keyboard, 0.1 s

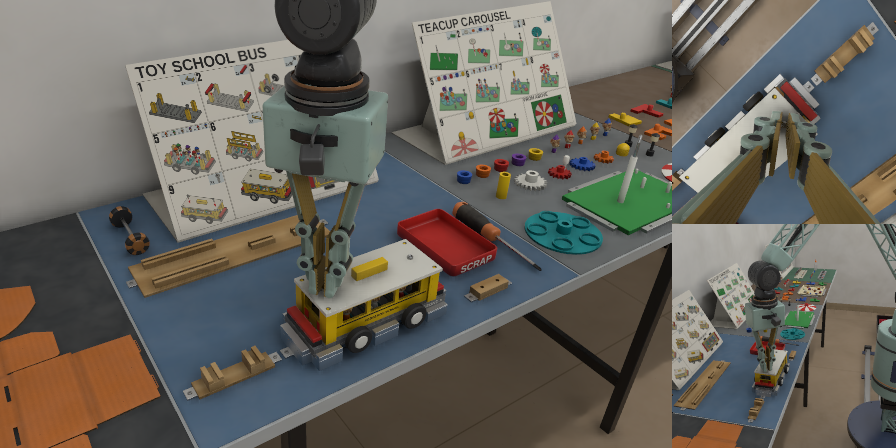R -6 470 615, 0 100 0, -95 0 32, 7. Base. Camera 579, 1 54 84, 100 -2 0

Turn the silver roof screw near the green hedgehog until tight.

> e9 x7
